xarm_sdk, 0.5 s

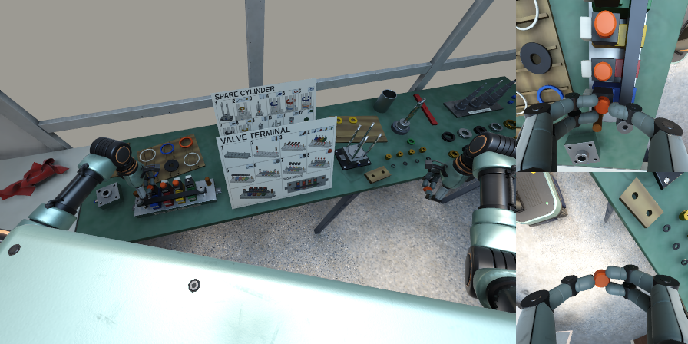R 519 -510 141, 0 0 -100, 97 -22 0, 12, tips 0 -17 130, 12 13 131, -12 12 131. L 385 459 97, 2 1 -100, -93 -37 -3, 12, tips 0 17 130, 12 -13 130, -12 -12 130. Base. Camera 118 10 788, 50 9 -86, 17 -99 0
right.set_servo_cartesian([519.3, -509.9, 140.5, 179.9, -0.1, 77.0])
right.set_gripper_position(81)
right.move_thumb(0.0, -17.1, 129.6)
right.move_index(11.5, 12.5, 130.7)
right.move_middle(-11.5, 11.6, 130.6)
left.set_servo_cartesian([384.5, 458.7, 96.8, -178.5, 0.1, -68.1])
left.set_gripper_position(79)
left.move_thumb(0.0, 16.6, 129.6)
left.move_index(11.5, -12.9, 129.9)
left.move_middle(-11.5, -11.5, 129.8)
base.move(0.0, 0.0, 0.0)

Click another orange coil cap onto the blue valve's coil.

right.set_servo_cartesian([519.4, -510.0, 140.5, 179.9, -0.1, 77.0])
right.set_gripper_position(0)
right.move_thumb(0.0, -12.2, 127.1)
right.move_index(11.5, 6.8, 127.8)
right.move_middle(-11.5, 6.9, 127.8)
left.set_servo_cartesian([383.0, 458.4, 82.6, -178.6, 0.2, -67.5])
left.set_gripper_position(0)
left.move_thumb(0.0, -7.5, 111.5)
left.move_index(11.5, 8.1, 117.9)
left.move_middle(-11.5, 6.7, 118.6)
base.move(-0.2, -0.1, 0.0)
